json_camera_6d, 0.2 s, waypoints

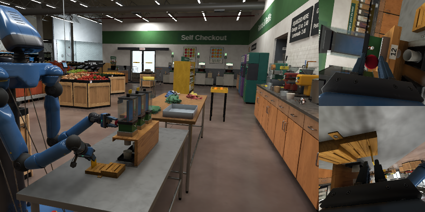R -389 301 1377, 17 53 83, -97 -6 24, 18. L -290 111 1584, 81 13 -58, -3 98 18, 37. Base. Camera 634, 3 -98 -18
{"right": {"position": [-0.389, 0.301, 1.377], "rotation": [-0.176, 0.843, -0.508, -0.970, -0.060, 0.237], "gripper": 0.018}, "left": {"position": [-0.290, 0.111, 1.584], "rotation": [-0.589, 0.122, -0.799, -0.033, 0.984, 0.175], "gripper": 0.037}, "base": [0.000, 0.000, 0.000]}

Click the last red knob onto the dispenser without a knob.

{"right": {"position": [-0.387, 0.309, 1.390], "rotation": [-0.177, 0.843, -0.508, -0.969, -0.059, 0.238], "gripper": 0.018}, "left": {"position": [-0.290, 0.111, 1.584], "rotation": [-0.589, 0.122, -0.799, -0.033, 0.984, 0.175], "gripper": 0.000}, "base": [0.000, 0.000, 0.000]}
